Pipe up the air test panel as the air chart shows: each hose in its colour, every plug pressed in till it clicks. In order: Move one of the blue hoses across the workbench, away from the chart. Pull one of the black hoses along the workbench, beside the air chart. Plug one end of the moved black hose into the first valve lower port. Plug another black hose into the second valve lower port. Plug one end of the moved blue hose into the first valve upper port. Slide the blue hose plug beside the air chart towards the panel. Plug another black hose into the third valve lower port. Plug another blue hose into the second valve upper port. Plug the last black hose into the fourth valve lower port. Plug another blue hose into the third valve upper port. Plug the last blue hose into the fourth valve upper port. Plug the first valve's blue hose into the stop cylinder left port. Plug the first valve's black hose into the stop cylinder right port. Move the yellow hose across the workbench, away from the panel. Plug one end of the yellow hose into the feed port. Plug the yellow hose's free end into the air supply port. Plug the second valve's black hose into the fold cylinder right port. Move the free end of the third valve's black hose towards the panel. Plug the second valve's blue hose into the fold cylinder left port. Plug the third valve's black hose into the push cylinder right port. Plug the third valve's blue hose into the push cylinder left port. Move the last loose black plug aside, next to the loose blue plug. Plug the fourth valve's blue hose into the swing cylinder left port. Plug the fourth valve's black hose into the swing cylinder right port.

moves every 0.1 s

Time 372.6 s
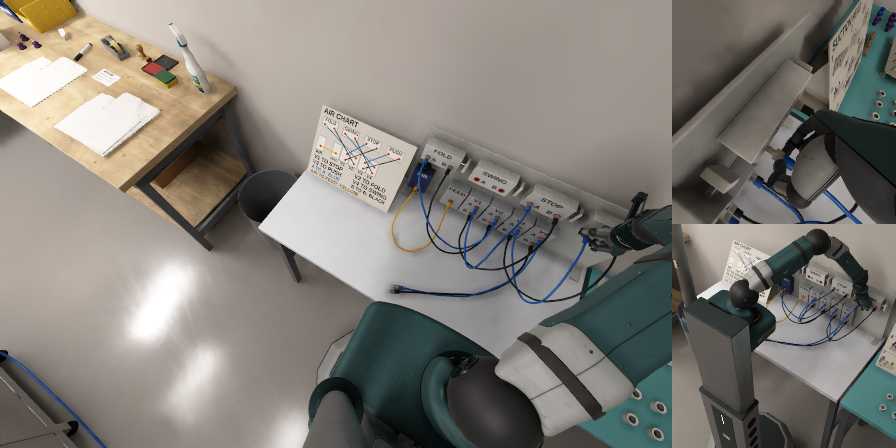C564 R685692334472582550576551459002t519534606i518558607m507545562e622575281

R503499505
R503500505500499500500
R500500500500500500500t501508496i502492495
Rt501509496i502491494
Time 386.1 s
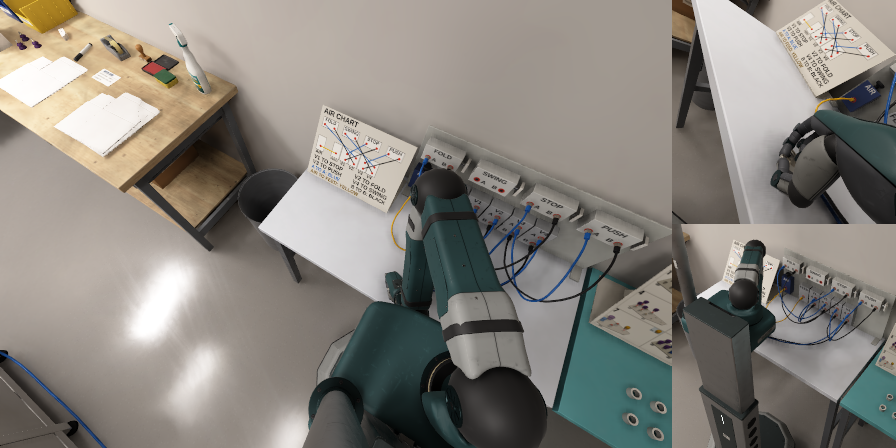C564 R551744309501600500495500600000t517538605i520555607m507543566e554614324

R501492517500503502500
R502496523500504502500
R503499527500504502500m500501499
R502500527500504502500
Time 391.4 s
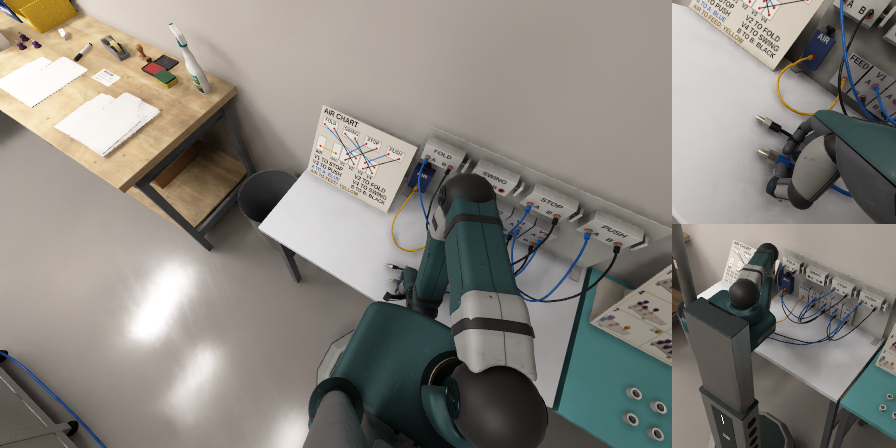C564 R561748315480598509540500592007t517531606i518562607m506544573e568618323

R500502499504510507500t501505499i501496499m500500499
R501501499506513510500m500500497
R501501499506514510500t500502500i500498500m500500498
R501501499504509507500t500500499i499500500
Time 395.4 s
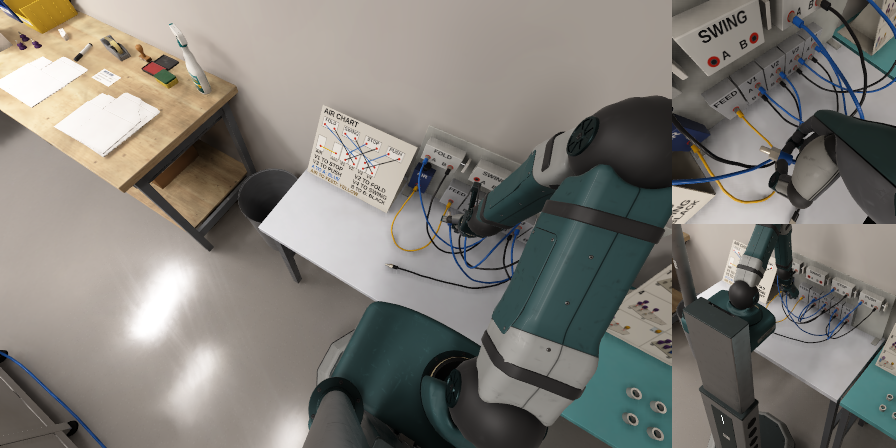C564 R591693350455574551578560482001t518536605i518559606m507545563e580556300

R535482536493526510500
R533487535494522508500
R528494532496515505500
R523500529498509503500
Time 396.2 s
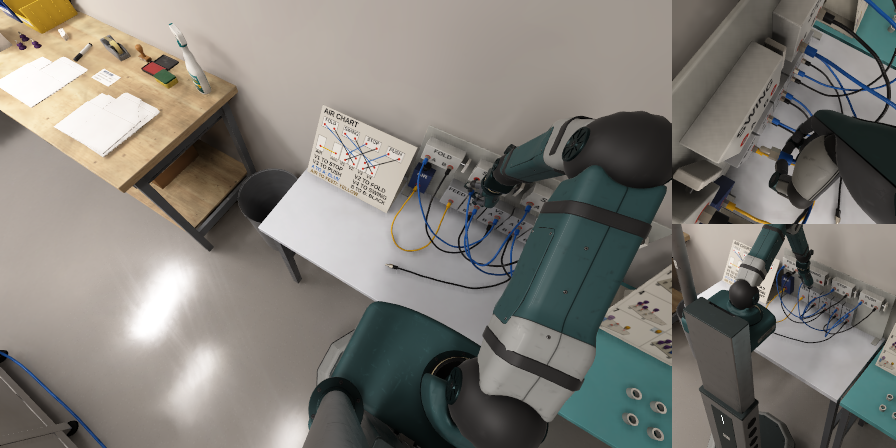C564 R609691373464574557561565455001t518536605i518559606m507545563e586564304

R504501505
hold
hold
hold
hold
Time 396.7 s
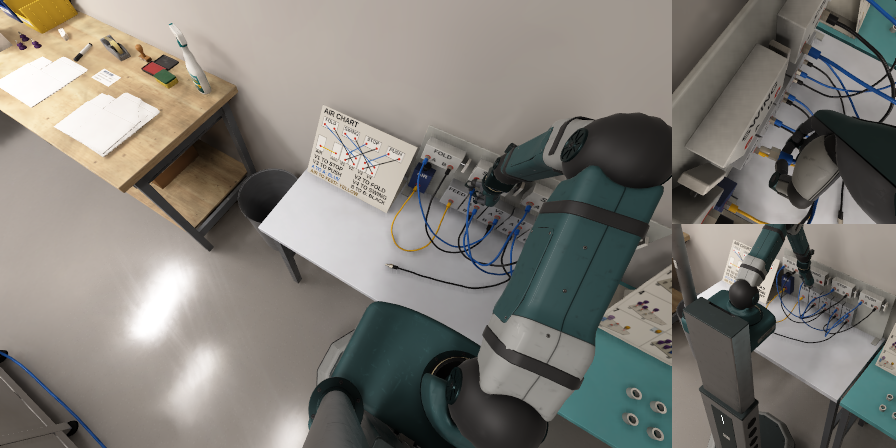C564 R610691374464573558562565455001t518536605i518559606m507545563e586565304

R500500501500502500500
R501500503501503500500
R501501504501504500500
R501500505501505501500
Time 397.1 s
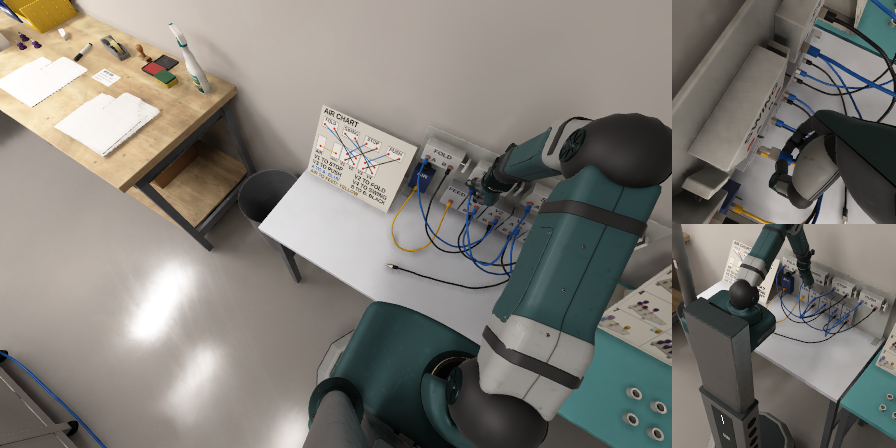C564 R611691375466573560560566454001t518536605i518559606m507545563e586565305

R501500505501505501500
R501500505501504501500
R502500504501503500500
R503500504t502513492i502489495m500501499
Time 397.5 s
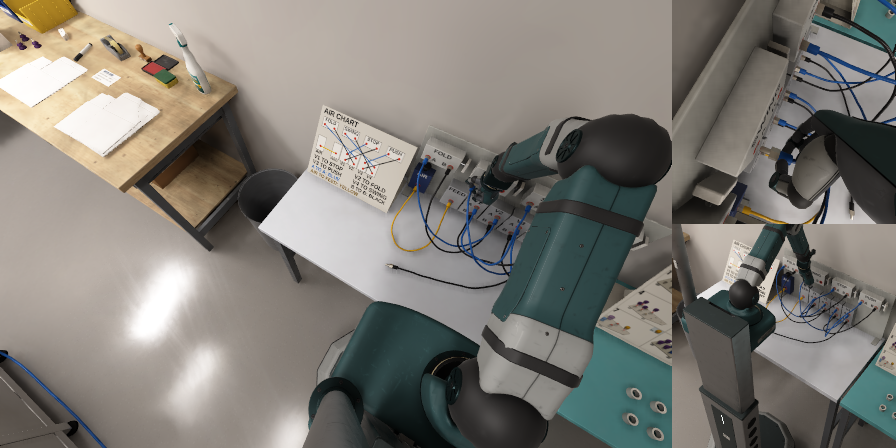C564 R611691377469571563556567451001t518536605i518559606m507545563e586566305

R503500505
R503500505
R503500504
R503500504
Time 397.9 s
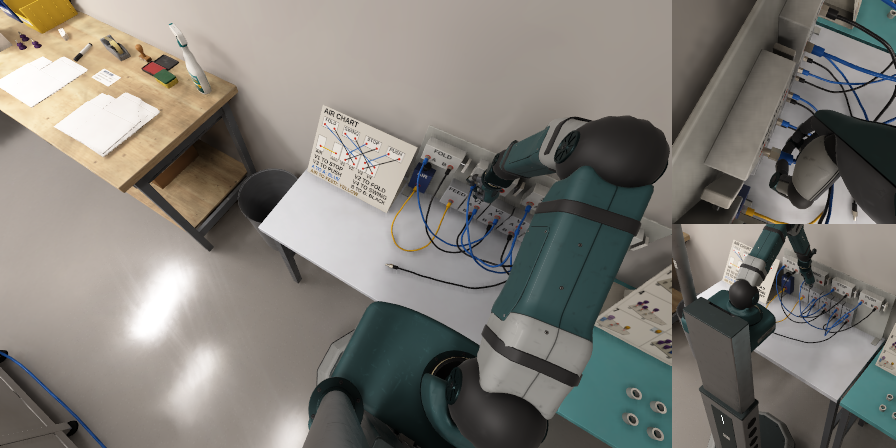C564 R613691379469571563556567451002t517536605i518559606m507545562e587568306

R504500505
R504499506
R500500500
hold
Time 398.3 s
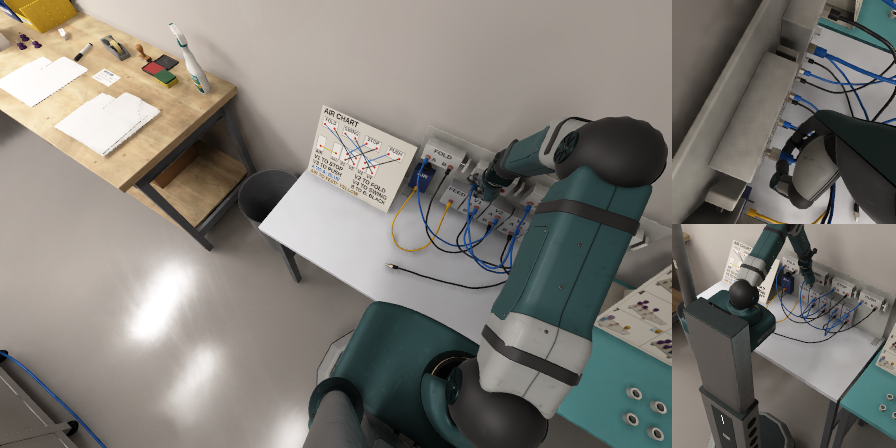C564 R613691379469571563556567451002t517536605i518559606m507545562e587568306

hold
hold
hold
hold
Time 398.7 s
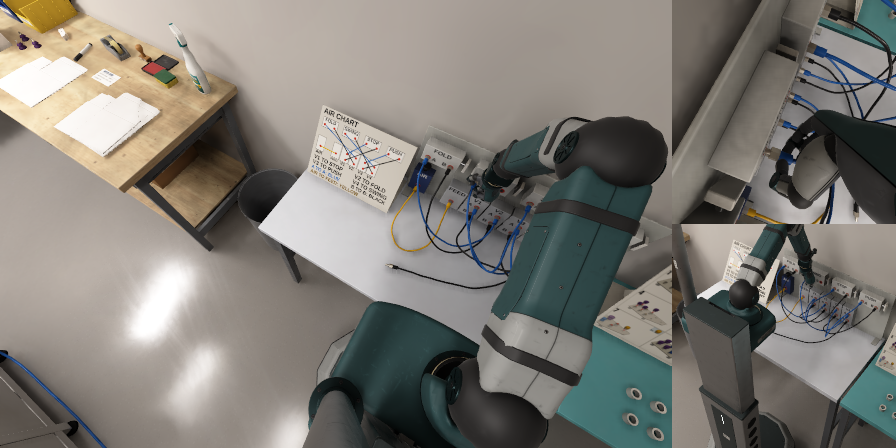C564 R613692379469571563556567451002t517536605i518559606m507545562e587568306

hold
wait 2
R501498501
R502498502
R503498504
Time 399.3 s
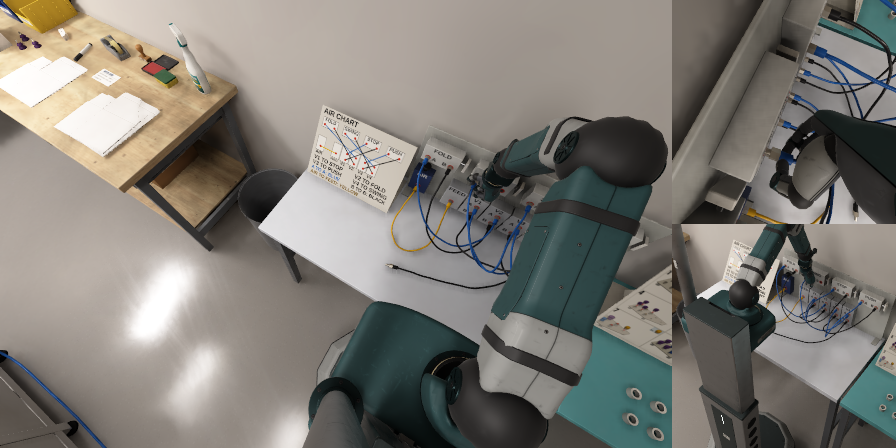C564 R613691380469572563556567451002t517536605i518559606m507545562e587568306

R503498505
R504497506
R505498508
R505498509
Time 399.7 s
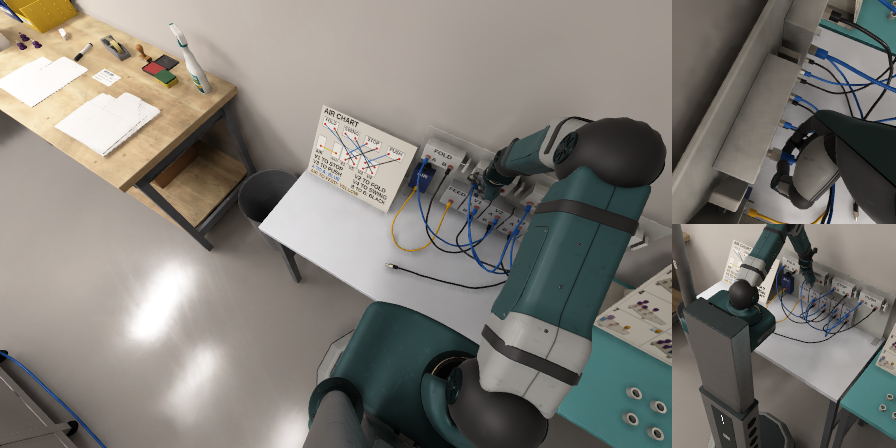C564 R614691381469572563556567451001t516536605i518559606m507545562e588569307

R505498509
R505499508t506512493i502489495
hold
hold
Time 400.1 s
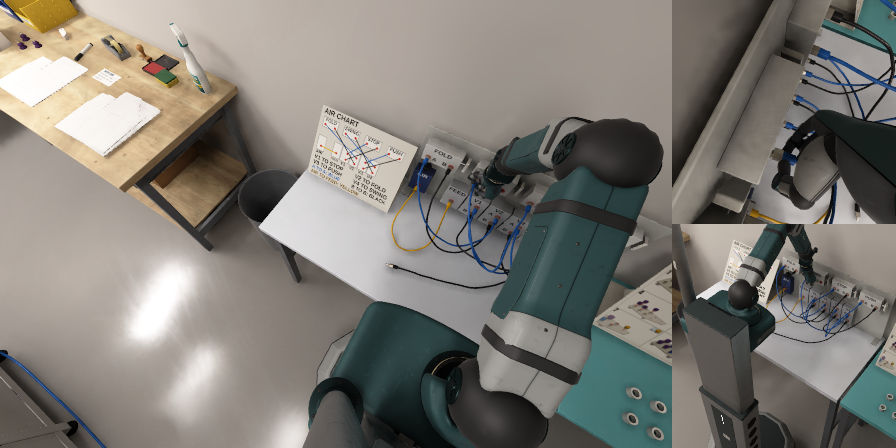C564 R614691382469572563556567451001t515537604i518559607m507545562e588569307

R504498507
R504498508
R505498509
R504498508
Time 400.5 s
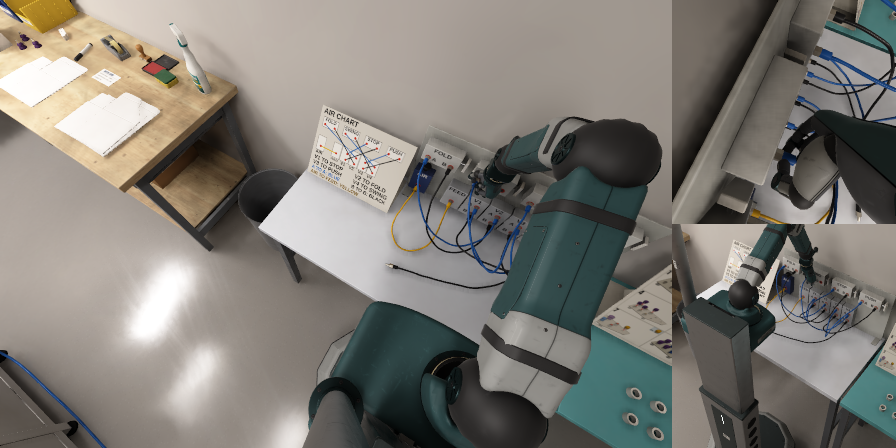C564 R615691382469572563556567451001t516537604i518560607m507545562e588570307

hold
hold
hold
hold
hold
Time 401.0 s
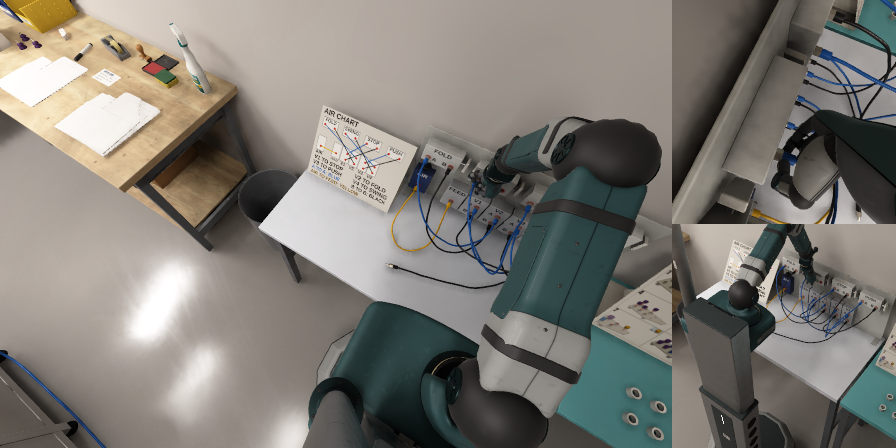C564 R615691382469572563556567451001t516537604i518560607m507545562e588570307

R502499503
R501500499
R500500497500500500500
R500500496t504509495i501492496
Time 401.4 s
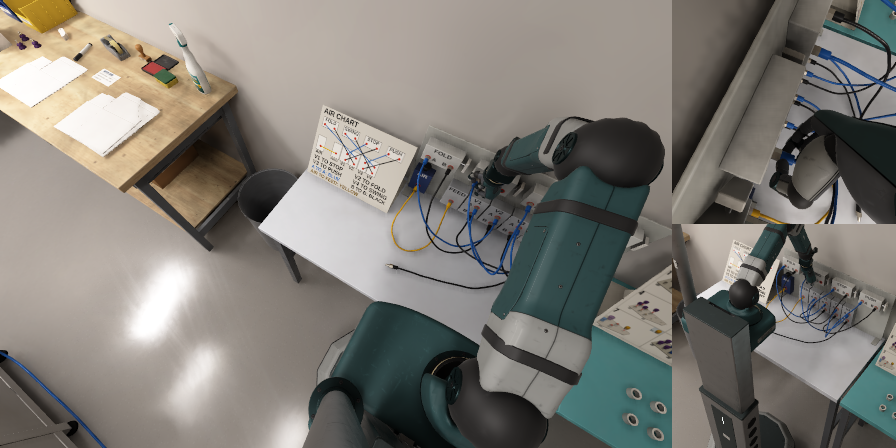C564 R614691381470571563556567451001t517536605i518559607m507545562e587569306

R500500496t501504498i501497499
Rt499500500i500501500
Rt499498500i500503500
Rt499496499i499505499
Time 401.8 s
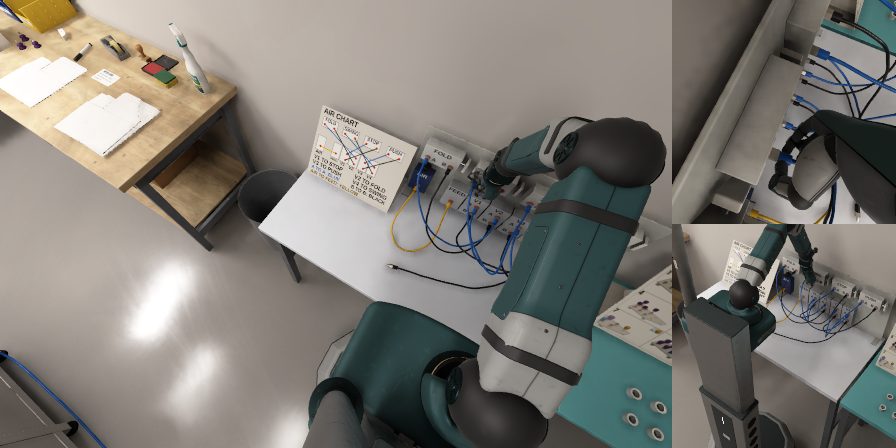C564 R614691381469571563556567451004t517534606i518561607m507545562e587569306

Rt499493501i499506500m500499505
Rt500493502m500499506
Rt501496501m500500506
Rt501499500m500500506
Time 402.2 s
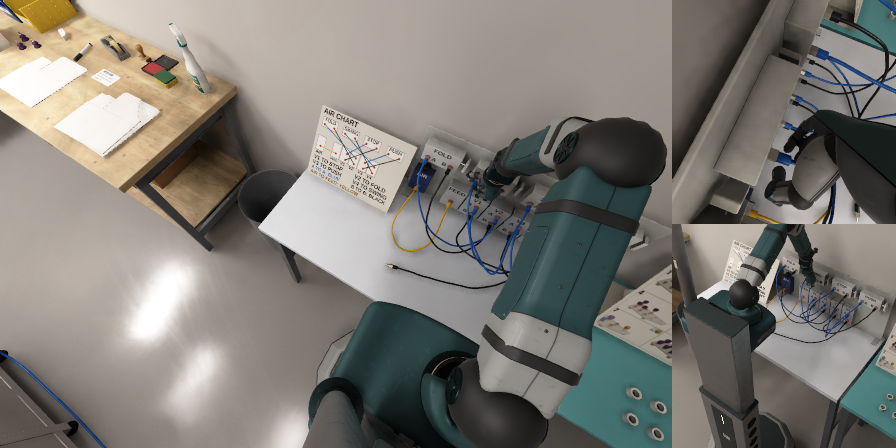C564 R614691380470571563556567451014t517527606i517567607m507545569e587569306

R499498497m500499505
R497496493m500499504
R494489486
R492483481
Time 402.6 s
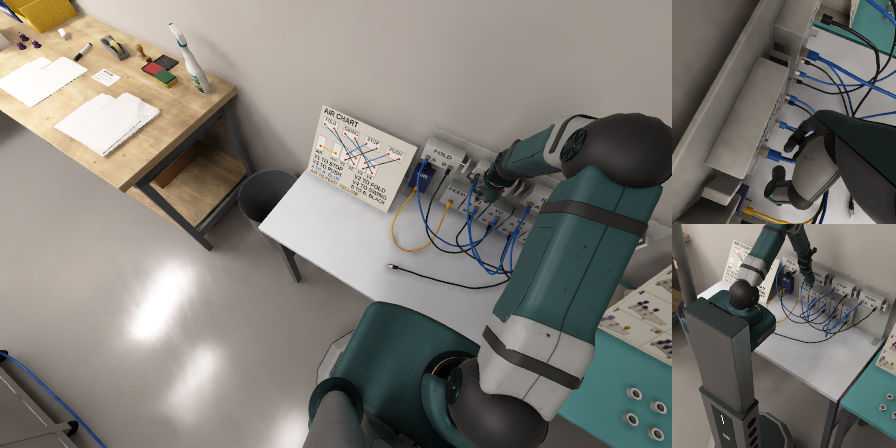C564 R612688376470571563556567451013t517527606i517567607m507544574e586565304

R490478478500499499500
R488478476501495498500
R484485474502488496500
R480493473502481494500
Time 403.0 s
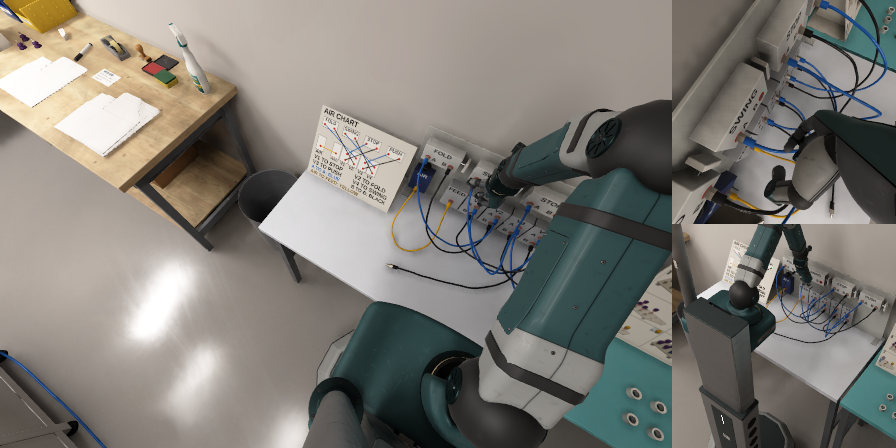C564 R606681366465571561564566460013t517527606i517567607m507544574e583554297

R477501474503476491500
R475507474503472489500
R474512474503470488500
R474517474503471488500
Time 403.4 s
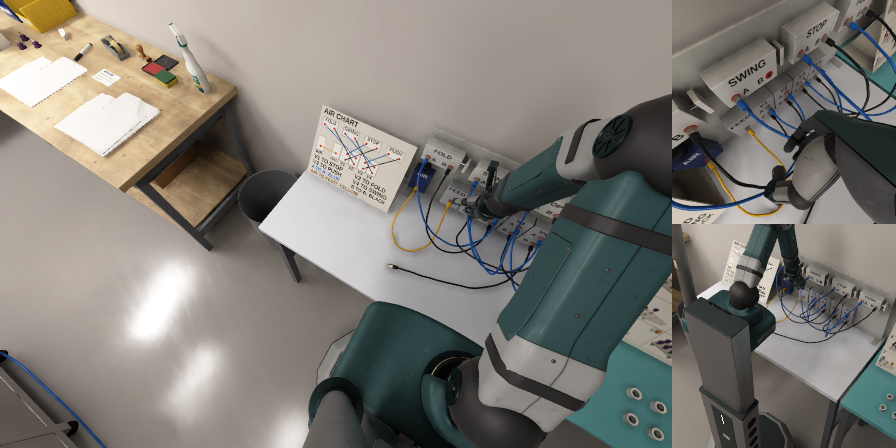C564 R596684354455575548584555493013t517527606i517567607m507544574e580550294

R476524475503472488500
R477531477503473487500
R476538477503473487500
R475542476503472486500
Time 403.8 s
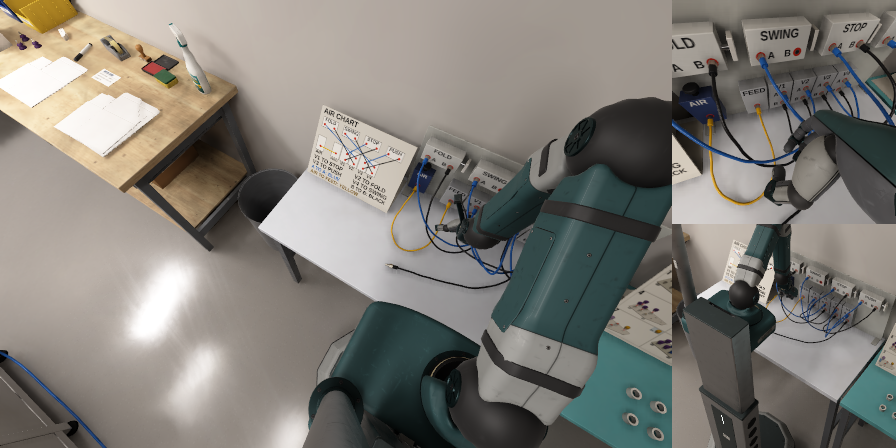C564 R587696345453582534588540526013t517527606i517567607m507544574e580557300

R474542475503473485500
R474541475503474486500
R476540476502476487500
R476540477502477488500
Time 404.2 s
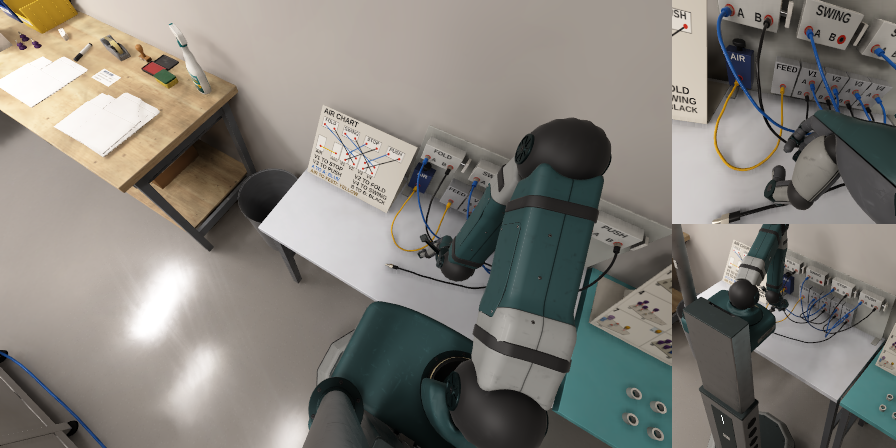C564 R576716332462591519576518563013t517527606i517567607m507544574e580575312

R477538478503479488500
R478536479503481489500
R479534480502482490500
R480532481502482490500
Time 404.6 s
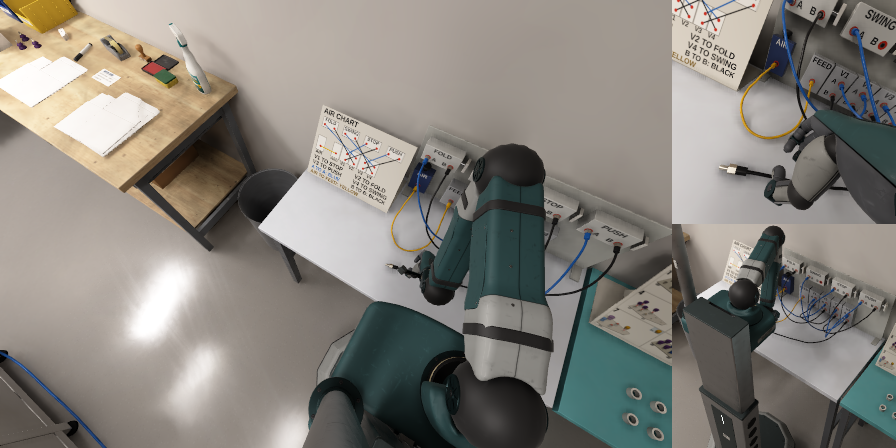C564 R568731323473595513557505582013t517527606i517567607m507544574e575595320

R484525485502486492500
R490517490502491495500
R495508495
hold
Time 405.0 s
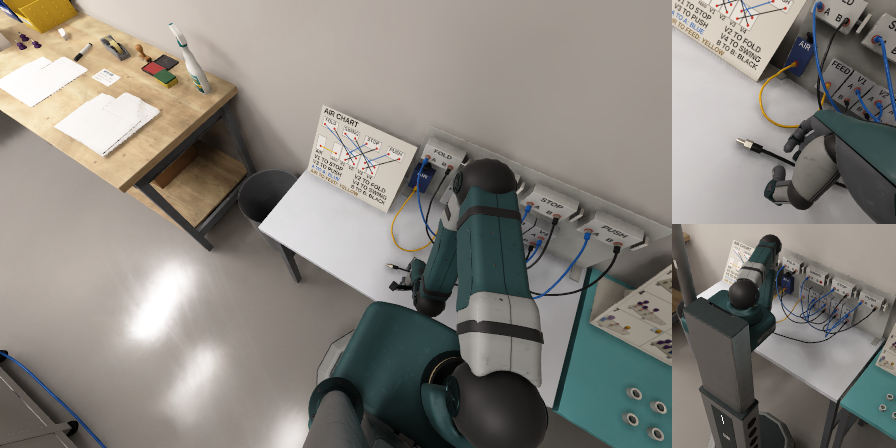C564 R564737320478597512547500588013t517527606i517567607m507544574e572607322

hold
hold
hold
R499500500
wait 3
R496504505501501502500t500502500i500499500
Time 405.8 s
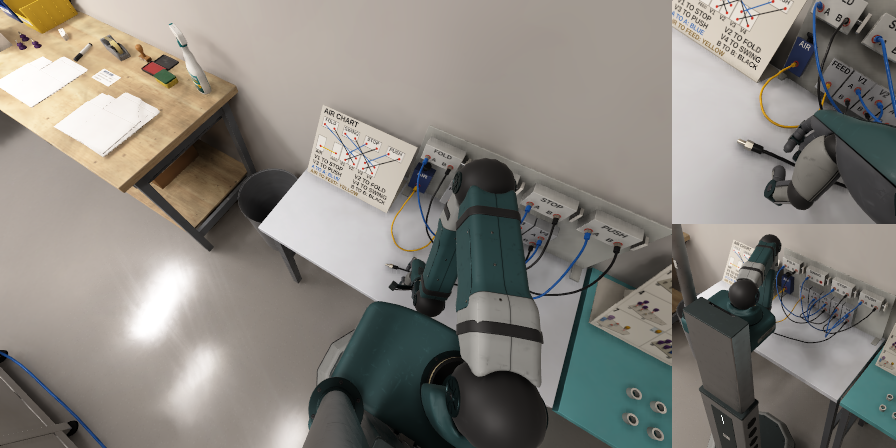C564 R564738320477597512547500588013t517527606i517567607m507544574e571607323

R492508512502502504500t500504499i500497499m500500499
R488513518504503506500t500501500i500499500m500500501
R486517521505504508500t500503499i500498499m500500499
R489519516504504507500t500499500i500500501m500500501
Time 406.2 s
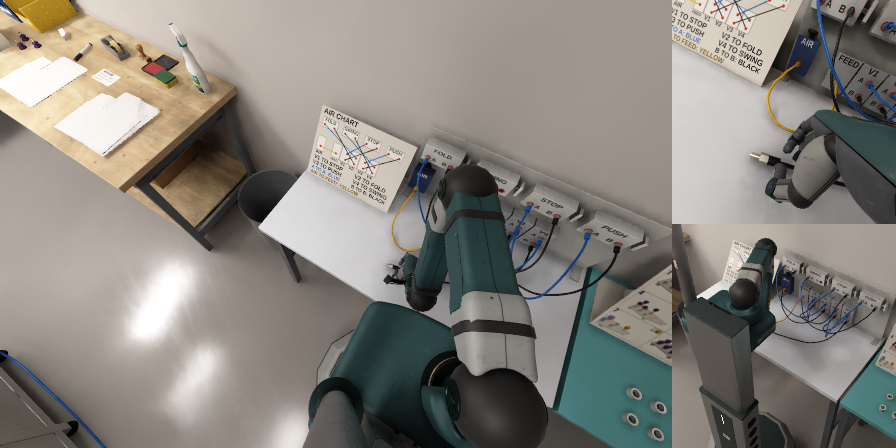C564 R558744328469593519552500586009t517530606i518565607m507544573e566612323

R494518509t500502500i500498500m500500499
R498514503t500498501i500501501m500500501
R500510500
R500505500
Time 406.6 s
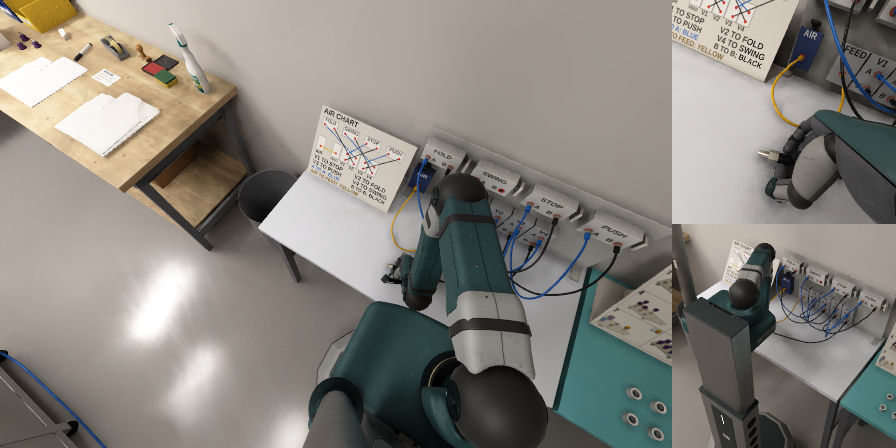C564 R557749329468593520552500585010t518529606i518565607m507543574e565618323

hold
Rt500504501i500496501
hold
Ri500495500
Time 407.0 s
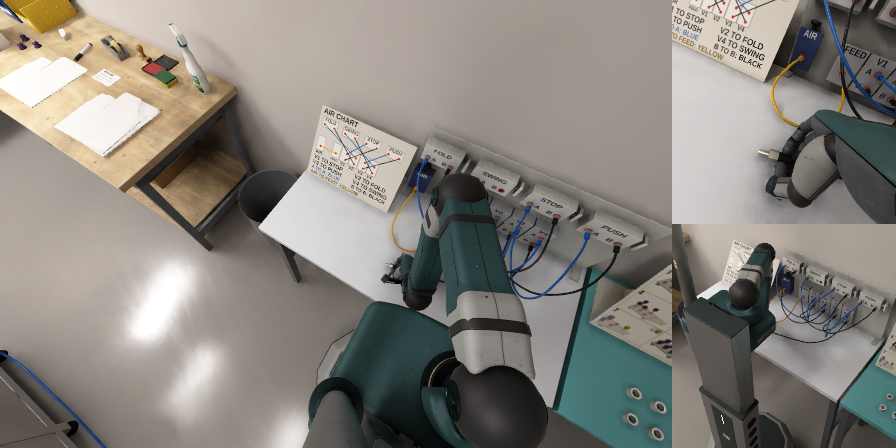C564 R557749330468593520552500585006t518532606i518562608m507543574e565618323

R500502499t499503500i500495500
Rt499500499i500498499
Rt500505497i501494497m500500498
Rt501511494i502489494m500500497
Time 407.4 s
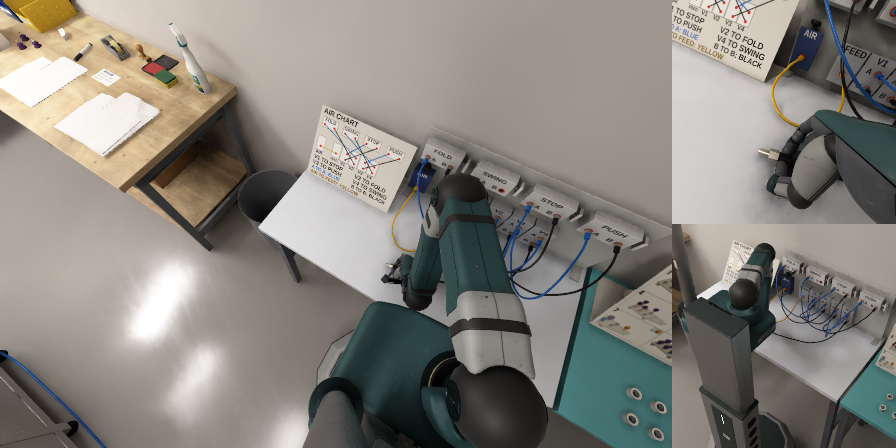C564 R557749329468593520552500585004t518532606i518560607m507543574e565618323

Rt501513494i502488494m500500497
Rt501513494i503487494m500500497
Rt501513494m500500497
Rt501514494m500500497
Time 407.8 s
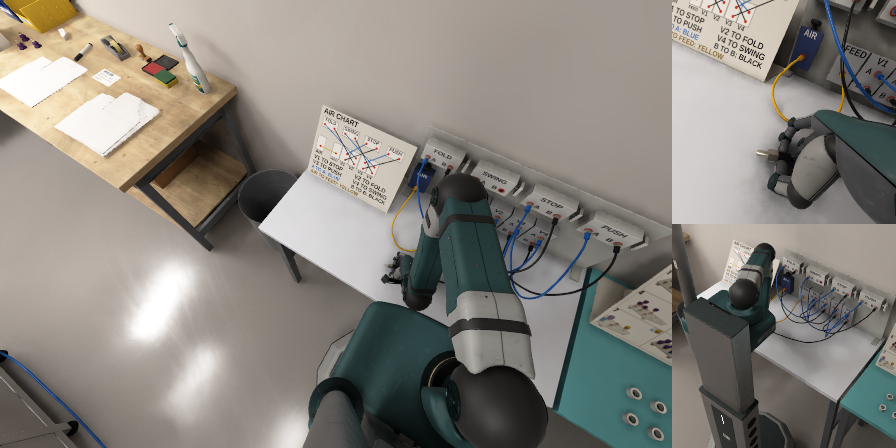C564 R557749329468593520552500585001t518534606i526556606m507544569e565618323

R500501500501502502500t501514493m500500497
R501502500504506505500
R501503499506509508500t503514492i494490495m500500497
R500503499506510509500
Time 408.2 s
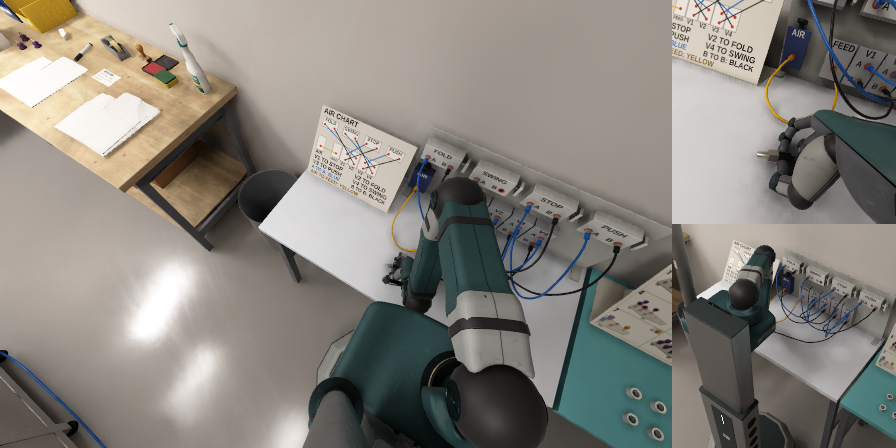C564 R557749330463588528560500580001t517535605i522558606m507544566e565621323

R500503500505508507500i496488494m500500497
R500501500503504504500
R501498500i501488495m500501498
R502493501
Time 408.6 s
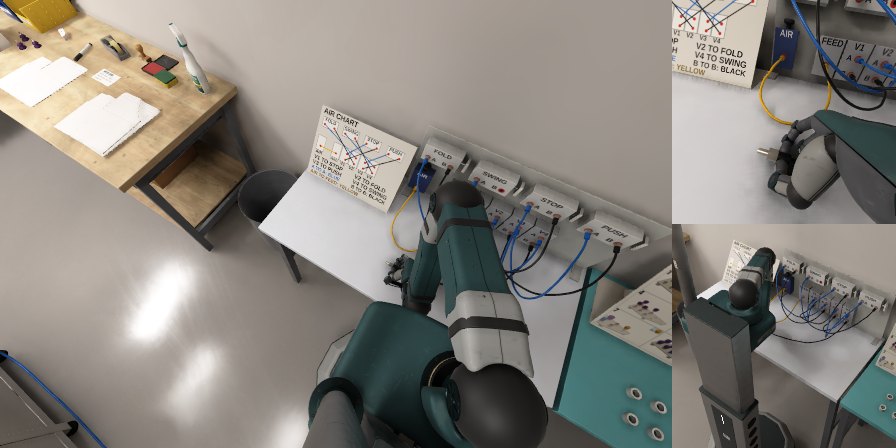C564 R557748330460585533564500576002t519534606i522558607m507544563e565624322

R504485501500501500500t502511494i498491496m500501499
R507474502500502500500t502506497i498495498
R511465503499505502500i499496498
R518458506495509504500
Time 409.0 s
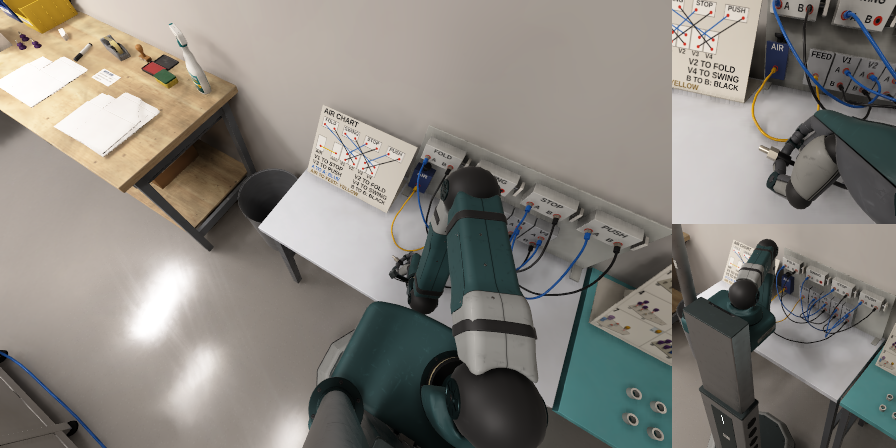C564 R561736331460585534569503573003t520534606i518558607m507545562e568613323

R526453509491514507500t501508496i501494498
R533451510488518511500t501507496i501495498
R536452511487522513500t501508495i501493497
R538454511487524514500t501510495i502492496
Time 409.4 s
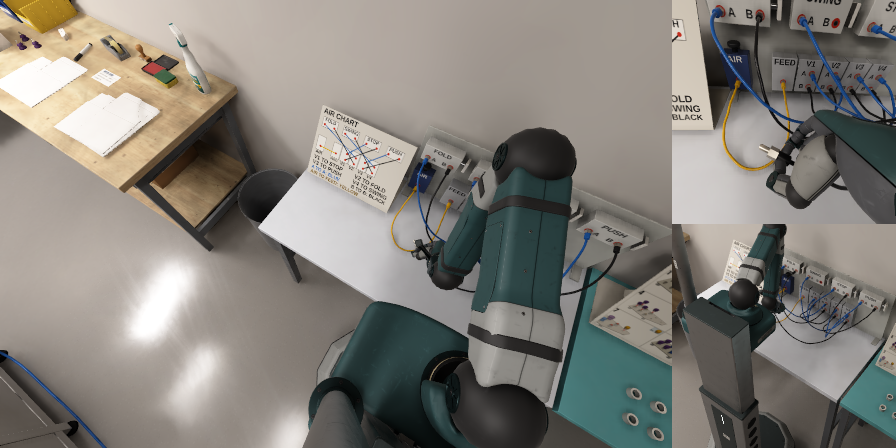C564 R574716335456584532583525549003t520534606i518558607m507545562e577583317

R540455511489526514500t501511494i502490495
R542456512491529514500t501512493i502489494
R543458512492530514500t501514493i502488494
R543462512493530513500
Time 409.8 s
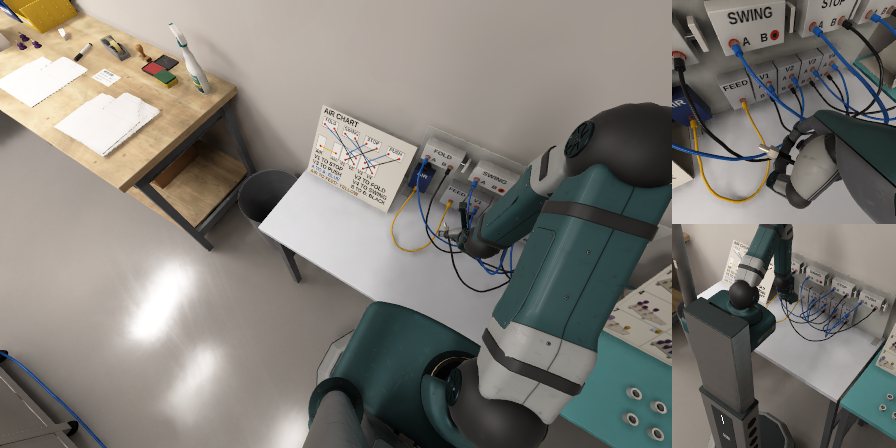C564 R590698341454579541588547508002t520535606i523558607m507545562e583559302

R544468513493530512500t501515492i500486493
R546477515494530512500i497486492
R548485516494528511500
R548491517494526509500
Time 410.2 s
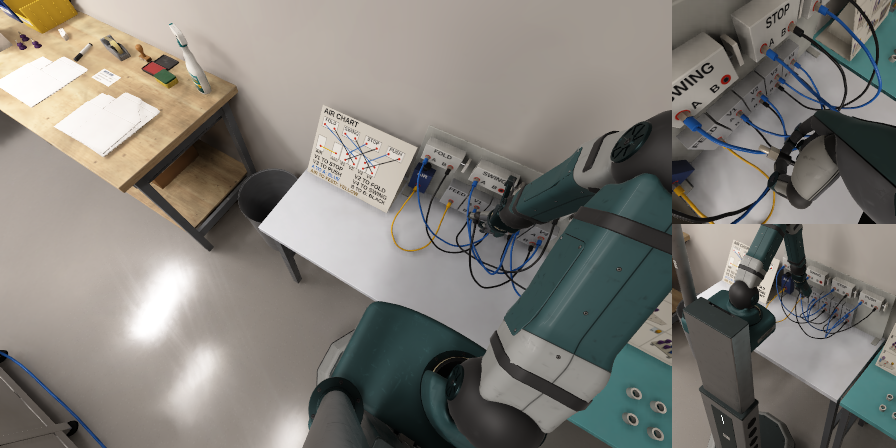C564 R609689347461576552574560469002t519535606i519558607m507545562e587553294

R544496519496521507500i502487494
R535501521497514504500
R526505523498507502500
R521507524
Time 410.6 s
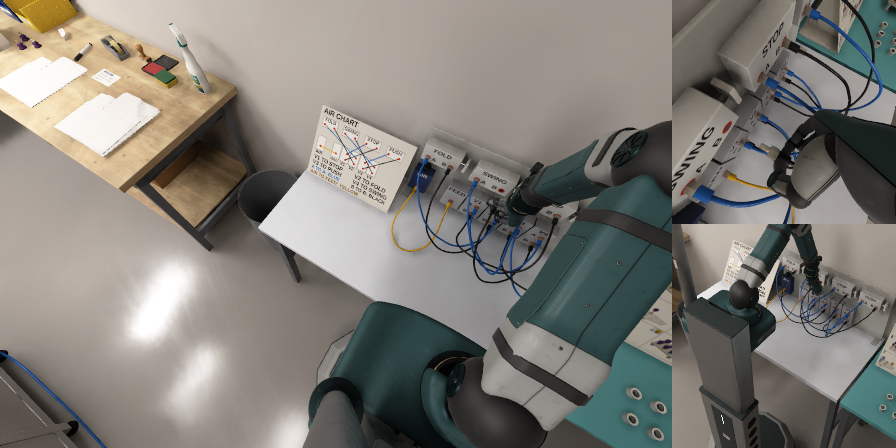C564 R623690357466576556563563454002t520535606i518558608m507545562e593559296

R516506522500501500500
R511504515
R506502508t501514493i502489494
R502501503t501512494i502490495
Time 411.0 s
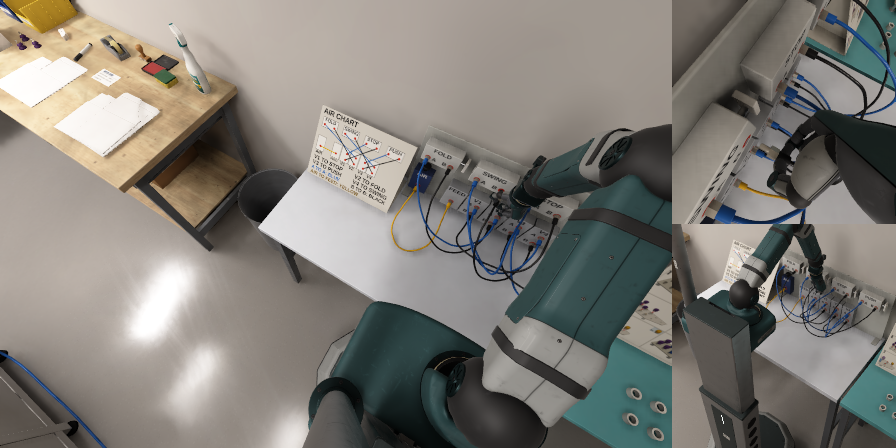C564 R627691363466576556563563454002t520535606i518558608m507545562e595564299

Rt501508496i501494497
Rt501507497i501495498
hold
Ri501494497
